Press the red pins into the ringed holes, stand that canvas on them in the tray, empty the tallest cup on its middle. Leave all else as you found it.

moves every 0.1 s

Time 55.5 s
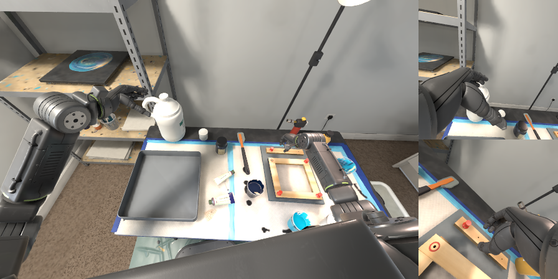C552 R591662369500600499499501600029t512519605i520560605m505561605r492534555l482533550e592607272 L448575349573562530530511405080t513510603i518411604m503411605r489410602l476412586e391593261 E490553

R465513522501502500500l501500501
R479517513
R491515506
hold
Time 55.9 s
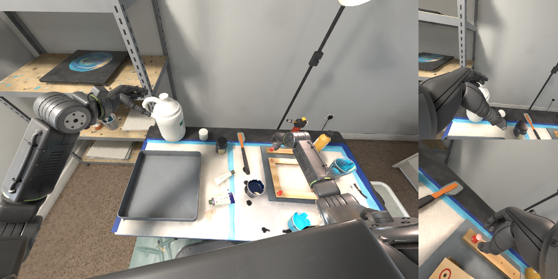C552 R584666373500600500501500600029t512519605i520560605m505561605r492534556l482533550e585609277 L448575349573562530530511405080t513510603i518411604m503411605r489410602l476412586e391593261 E490553

hold
hold
hold
R500508502
R500514502t500504500i500497500m500498500
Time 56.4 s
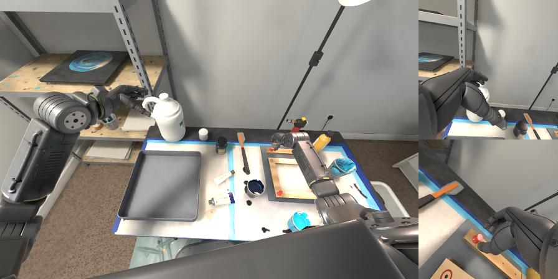C552 R583667373500600500501500600029t512519605i520560605m505561605r492534556l482533550e585610277 L448575349573562530530511405080t513510603i518411604m503411605r489410602l476412586e391593261 E490553

R500518502t500506500i500495500m500495500
R500518502t500506500i500495500
R500514502t500505500i500495500m500495500
R501509501t500505500i500495500m500495500
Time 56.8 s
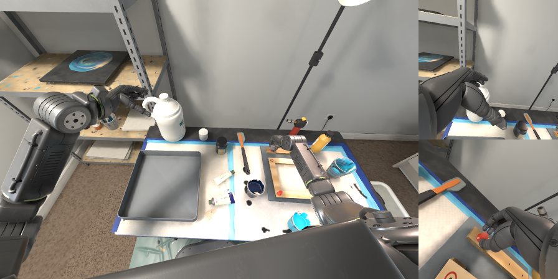C552 R583672373500600500501500600016t512526605i520554605m505555605r492534556l482533550e583610278 L448575349573562530530511405080t513510603i518411604m503411605r489410602l476412586e391593261 E490553

Rt500505500i500495500m500495500
Rt500506500i500495500m500495500
Rt500501500i500495500m500495500
Rt500504499i500499500m500499500
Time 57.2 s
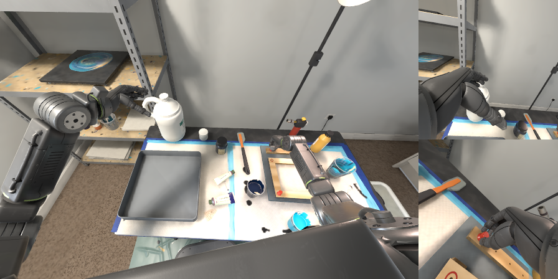C552 R583672373500600500501500600010t512527606i520550606m505550606r492534556l482533550e583610279 L448575349573562530530511405080t513510603i518411604m503411605r489410602l476412586e391593261 E490553

Rt501509497i499497499m500498499r500500499l500500499
R501501501t502514495i499496498m500497498r500500497l500500498
R501494502t502515495i499494497m500495497
R501485502t501513496m500494497l501500498
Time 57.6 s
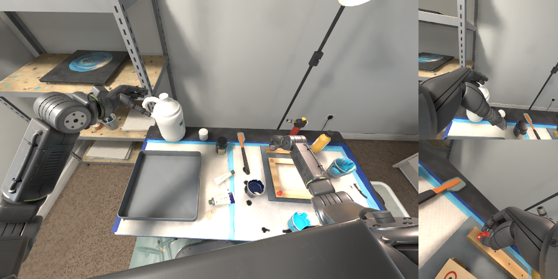C552 R583671373500600500501500600008t513530604i521550605m505551605r492534553l482533548e583610278 L448575349573562530530511405080t513510603i518411604m503411605r489410602l476412586e391593261 E490553

R500476501t501512496i498493497r500500498l501500498
R500471498499499500500i498493498r500500498
R498473488499496500500
R495479477500493501500r500500498l500500498
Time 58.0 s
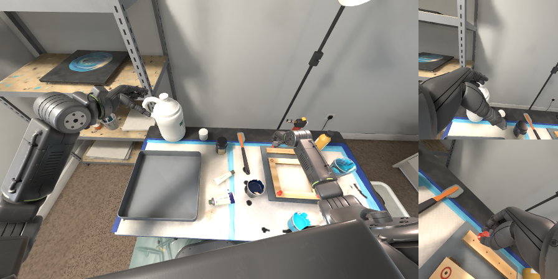C552 R583661371500600500498500600008t513530605i520550605m506551605r492534551l483533547e586609276 L448575349573562530530511405080t513510603i518411604m503411605r489410602l476412586e391593260 E490553

R492489463500490501500e518501462
R490497456500487501500
R491504461499489500500r500501498l500500498
R494509471499491500500
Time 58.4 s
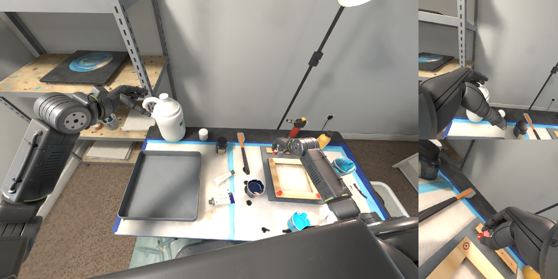C552 R580659358500600500486500599008t513530605i520550605m506551605r492534549l482533544e592609264 L448575349573562530530511405080t513510603i518411604m503411605r489410602l476412586e391593261 E490553

R497509484
hold
Rt501512496r500501499l500501500
hold
hold
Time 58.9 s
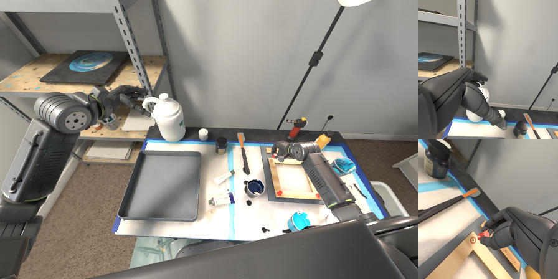C552 R579661355500600500483500599008t513530605i520550605m506551605r492535548l482534543e594609260 L448575349573562530530511405080t513510603i518411604m503411605r489410602l476412586e391593261 E490553

hold
R499503499502500501500r499501499l500501499
R499504497504500501500
R498505496506500501500
R498505496506500501500
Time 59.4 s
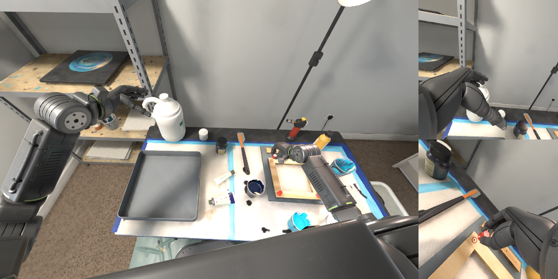C552 R579661354499600503483497598008t513530605i520550605m506551605r491536547l482535543e594610257 L448575349573562530530511405080t513510603i518411604m503411605r489410602l476412586e391593261 E490553

R498504497
R500504499502500500500
hold
R501503501
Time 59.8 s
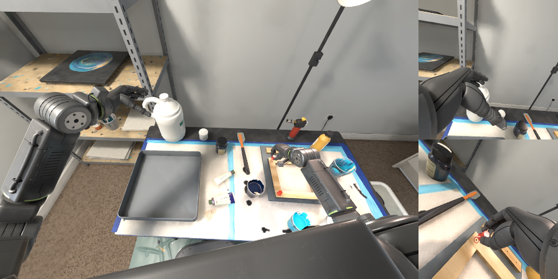C552 R578662353499600507483493598008t513530605i520550605m506551605r491536547l482535543e593610255 L448575349573562530530511405080t513510603i518411604m503411605r489410602l476412586e392593261 E490553

hold
hold
R501504501
R500507501
R500509501
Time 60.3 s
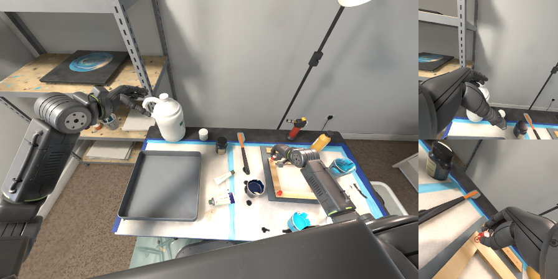C552 R578663353499600507483493598008t513530605i520550605m506551605r491536547l482535543e593610255 L448575349573562530530511405080t513510603i518411604m503411605r489410602l476412586e391593261 E490553

R500510501
R501510501
R501509501
R501507501
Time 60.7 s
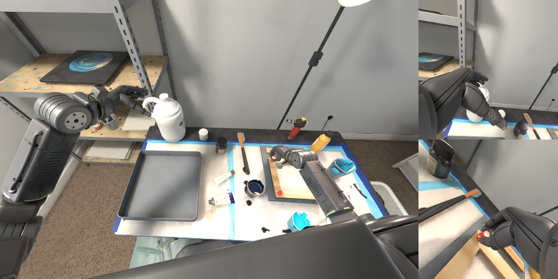C552 R578665353499600507483493598008t513530605i520550605m506551605r491536547l482535543e592611256 L448575349573562530530511405080t513510603i518411604m503411605r489410602l476412586e392593261 E490553

hold
hold
hold
R501507503497500500500
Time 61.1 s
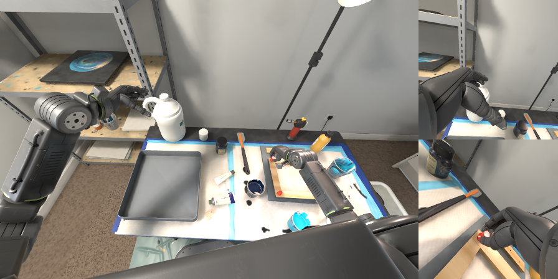C552 R578665353499600507483493598008t513530605i520550605m506551605r491536547l482535543e592611256 L448575349573562530530511405080t513510603i518411604m503411605r489410602l476412586e392593261 E490553

R501509504495500500500
R501511504494500499500
R501513503494500499500
R501514502
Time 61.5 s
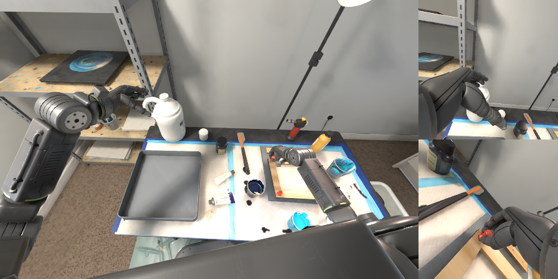C552 R578668354500600501483499599004t512532604i520549605m505549604r491536547l482535543e592611259 L448575349573562530530511405080t513510603i518411604m503411605r489410602l476412586e392593261 E490553

R501513500
R500515499
R500516499t502508497
R500516499
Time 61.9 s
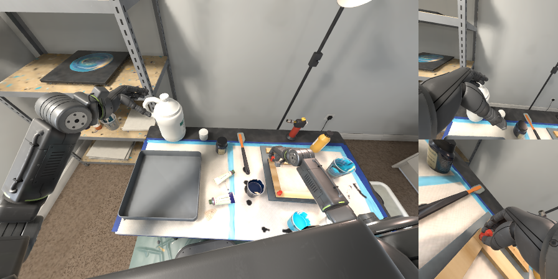C552 R578669355500600501483499599004t511533603i520548605m505551605r491536547l482535543e592611261 L448575350573562530530511405080t513510603i518411604m503411605r489410602l476412586e392593262 E490553

Rt503509497
Rt503506499i499497499m500496499
Rt502506499r500500501l501499501
Rr500499502l501499502
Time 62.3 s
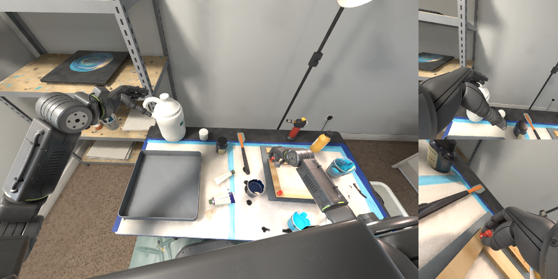C552 R578669355500600501483499599005t511531604i519548605m505551604r491536547l482535543e591611261 L448575350573562530530511405080t513510603i518411604m503411605r489410602l476412586e392593262 E490553

hold
R501511499t501503499i500499500m500498500
R501509499t500501500i501500500m500500501r500500499l500500499
R501507499t500499500i500501500m500501500
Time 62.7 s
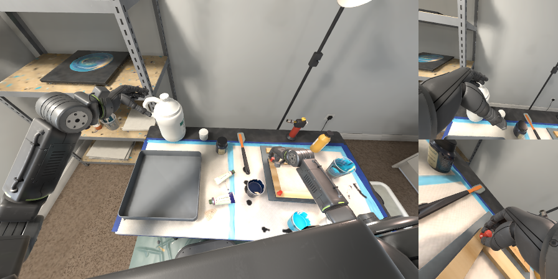C552 R578669354500600501483499599006t511531604i520548605m505551604r491535548l482534544e591611260 L448575350573562530530511405080t513510603i518411604m503411605r489410602l476412586e392593262 E490553

R501506500t500498500i500502500m500502500
R501505500t500497500i500503500m500503500r500501499l500501499
R501504500t500496500i500504500m500504501
R501499500t501488501i500512501m500510502r500500501l500500501
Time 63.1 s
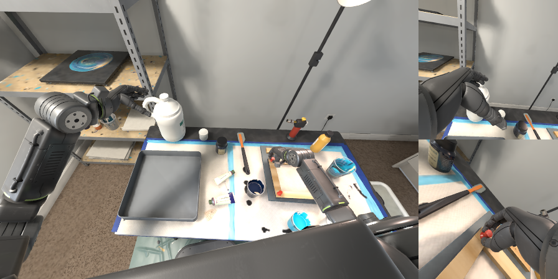C552 R578670353500600500483500599011t511529603i520551604m505555604r491536547l482535543e591611259 L448575349573562530530511405080t513510603i518411604m503411605r489410602l476412586e392593261 E490553

R501491500t502486501i500513501m500507501r500499503l501498505
R502482501t502487501i500511501m500504501l500499504
R504475501500501500500t501496500i500502500r500499505
R514478501500504500500t500501500l500500501
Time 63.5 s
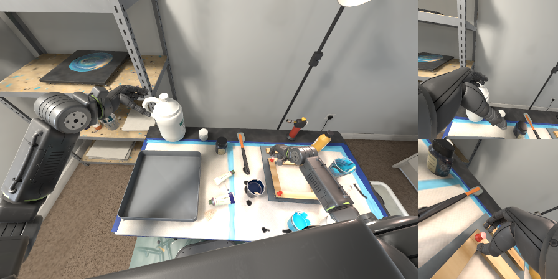C552 R579663353500600500484500599032t513516604i520562605m505560605r492534552l481534547e593610258 L448575349573562530530511405080t513510603i518411604m503411605r489410602l476412586e391593261 E490553

R529487501499508500500r500499504l500500501
R541497501499512501500i500499500r500500502
R548503501500514500500i500499500r500500502l501500501
R545506501500513500500l501500501
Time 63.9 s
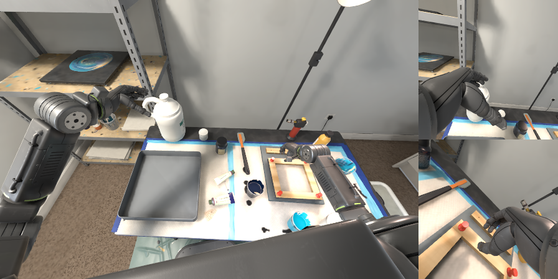C552 R591661353500600500497500600030t513518604i520560605m505560605r492534555l482533548e596608257 L448575349573562530530511405080t513510603i518411604m503411605r489410602l476412586e391593261 E490553

R537506501500511500500l500500501
R525505501500507500500l500500501
R514503501
hold
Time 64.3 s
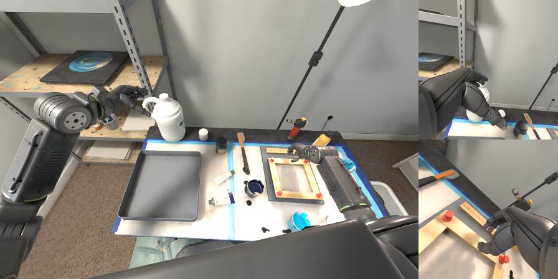C552 R599662353500600500504500600029t513518604i520560605m505560605r492534556l482533549e597607257 L448575349573562530530511405080t513510603i518411604m503411605r489410602l476412586e391593261 E490553

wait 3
Rt500499500i500501500
Rt500493502i500508502m500505501r500499504l500499501
Rt500483502i499518502m499514502r500500520l501497511
Rt500476500i498524499m499523501r498520541l499507532
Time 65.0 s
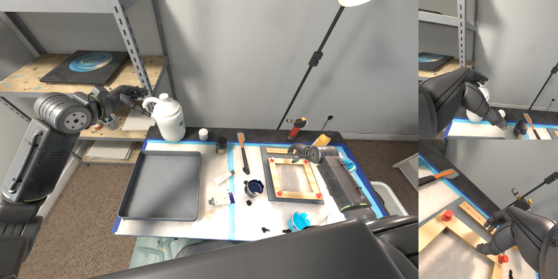C552 R599662353500600500504500600045t513511606i520570608m505566606r492532563l482532552e597607257 L448575349573562530530511405080t513510603i518411604m503411605r489410602l476412586e391593261 E490553

Rt500479497i498520497m498523499r497548541l496535540
Rm499516498r497550525l492552525
Rr500532506l495545504
Rr501516498l499524494
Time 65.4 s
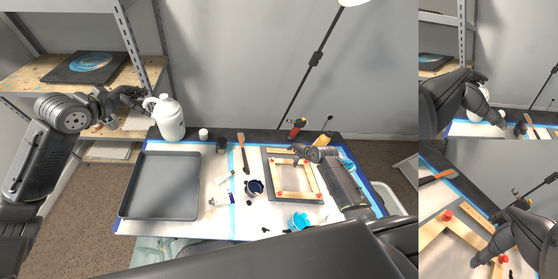C552 R599662353500600500504500600081t512490603i518588605m504589605r489581604l476578590e597607257 L448575349573562530530511405080t513510603i518411604m503411605r489410602l476412586e391593261 E490553

Rr501509498l501509496
R501506501t500509501i500495501m500495500r500498499l501485504
R501513501i500495501r500496500l500497502
R501520501i500497500m500495500r500495500l500501500
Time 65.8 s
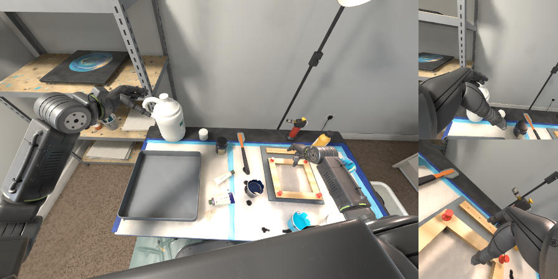C552 R599663353500600500504500600075t513497604i518581607m504586605r489584602l477577591e597607257 L448575349573562530530511405080t513510603i518411604m503411605r489410602l476412586e391593261 E490553

R501523501t500505500i500501499m500495500r500495500l500502500
R501525501t500505500i500503498m500495500l500498501
R501524500t500506500i500504498m500495500r500495500l500496502
R501520500t500506500i500508498m500495500r500495500l500496502
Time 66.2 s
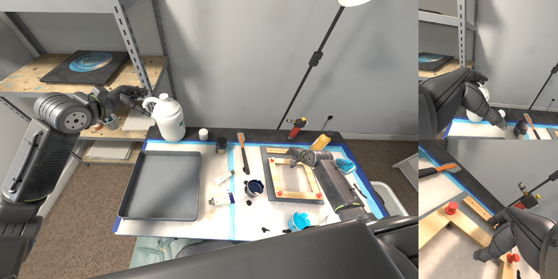C552 R599670353500600500504500600064t513503604i517579607m504580605r489579602l476579590e594609259 L448575349573562530530511405080t513510603i518411604m503411605r489410602l476412586e391593261 E490553

Rt500505500m500495500r500495500l501496501
R501507501t500505500m500495500r500495500l501496501
Rt500505500m500495500r500495500l500494500
Rt500504500m500495500r500495500l500494500
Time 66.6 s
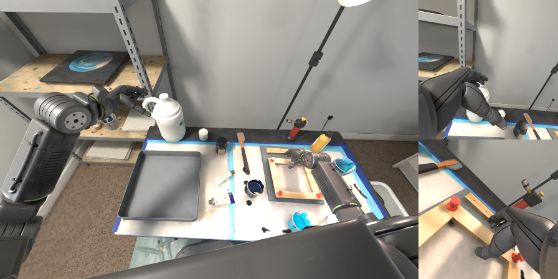C552 R599673353500600500505500600059t513509604i517587605m504574605r490573602l477573592e594609259 L448575349573562530530511405080t513510603i518411604m503411605r489410602l476412586e391593261 E490553

Rt500504500m500495500r500495500l500495500
Rt500504500m500495500r500495500l500495500
Rm500495500r500495500l500495500
Rt500503500m500495500r500495500l500495500 L503501502502500500500t500495501i500505501m500506500r500506500l500504502
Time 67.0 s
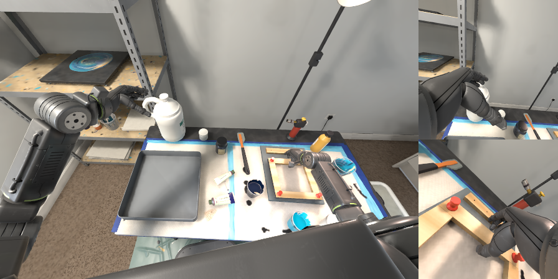C552 R599673353500600500504500600052t513513604i517587605m504568605r490566602l477566592e594609259 L448575349573562530530511405080t513510603i518411604m503411605r489410602l476412586e391593261 E490553

Rt500503500m500495500r500495500l500495500 L506501501505501499500t500489501i500511501m500511500r500511500l500508504
Rt500503500m500495500r500495500l500495500 L511502501510502498500t500489501i500513501m500512500r500512500l500508504
Rt500503500m499495500r500495500l500495500 L516502500515504497500t500488500i500511500m500512500r500512500l500506503
Rt500503500m499495500r500495500l500495500 L520501499519505497500t500489500i500511500m500512500r500512500l501508502
